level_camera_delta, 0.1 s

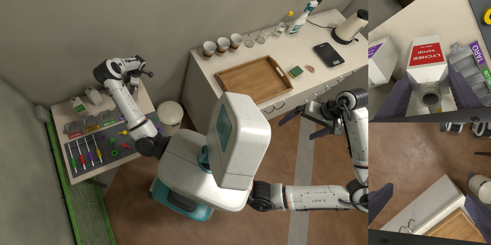R 562 709 293, 0 100 0, -91 0 41, 128. L -207 1086 679, -25 97 -1, 5 0 -100, 56. Base. Camera 1231, 11 91 39, 99 -12 0

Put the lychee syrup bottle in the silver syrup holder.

R499500500500500500500 L466474478499515498495 B500500500
